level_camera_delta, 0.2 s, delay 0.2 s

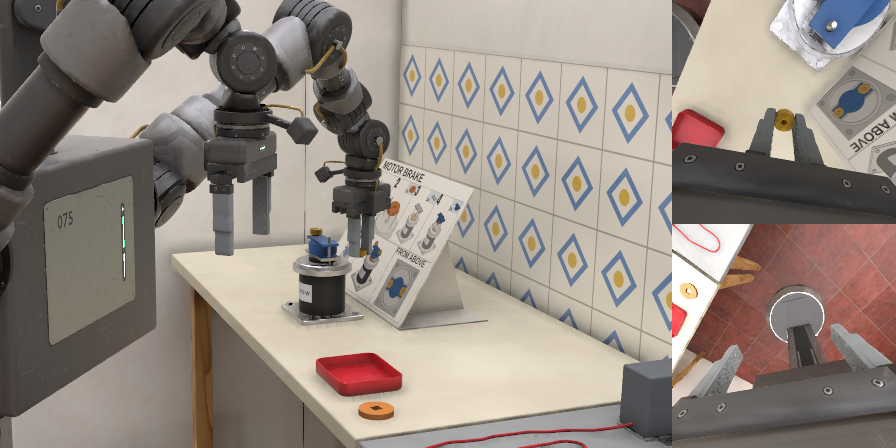R -108 285 1282, 0 100 0, -29 0 -96, 110. L 51 461 1958, -1 100 0, 70 1 72, 22. Camera 621, 0 21 98, 100 -1 0

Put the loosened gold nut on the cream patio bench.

R500500499500500500500 L531569455500598499489
